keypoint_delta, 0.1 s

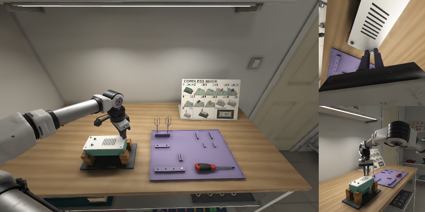R -186 492 406, 0 100 0, -68 0 74, 14. Base. Camera 632, 0 60 80, 100 0 0

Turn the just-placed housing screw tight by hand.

R500500500490500510509500490
